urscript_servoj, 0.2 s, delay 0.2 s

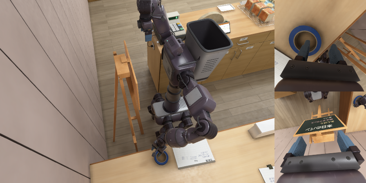R joints 158 42 -96 75 -23 108 -110, 316 40 1703, 0 0 -100, 0 100 0, 94. L joints 43 101 -90 116 -130 36 -94, 381 555 995, 29 17 -94, 54 -84 1, 58. Torso joints 366. Camera 528 901 2378, -8 -56 -82, -97 23 -6
servoj([2.7550, 0.7284, -1.6716, 1.3051, -0.3943, 1.8780, -1.9238]) # right
rq_move(0) # right
servoj([0.7578, 1.7557, -1.5635, 2.0221, -2.2733, 0.6304, -1.6399]) # left
rq_move(98) # left
set_torso([0.366])

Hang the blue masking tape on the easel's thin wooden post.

servoj([2.7545, 0.7272, -1.6716, 1.3040, -0.3944, 1.8782, -1.9239]) # right
servoj([0.7418, 1.7358, -1.5638, 2.0067, -2.2986, 0.6226, -1.6195]) # left
